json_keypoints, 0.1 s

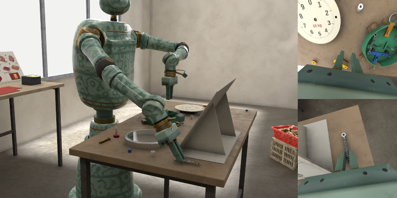R 652 -506 18, 53 1 -85, 1 -100 0, 12. L 368 105 106, 0 1 -100, -7 -100 -1, 22. Base. Camera 987 -1523 458, -41 89 -21, 91 42 2
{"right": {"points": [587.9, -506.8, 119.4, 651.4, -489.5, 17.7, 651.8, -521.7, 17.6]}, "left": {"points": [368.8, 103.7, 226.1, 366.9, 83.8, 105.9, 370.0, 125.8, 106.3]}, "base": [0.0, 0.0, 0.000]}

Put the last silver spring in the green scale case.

{"right": {"points": [588.5, -507.5, 129.7, 651.7, -492.1, 28.0, 652.3, -519.3, 27.9]}, "left": {"points": [368.8, 103.6, 226.1, 366.9, 83.8, 105.9, 370.0, 125.8, 106.3]}, "base": [0.0, -0.2, 0.001]}
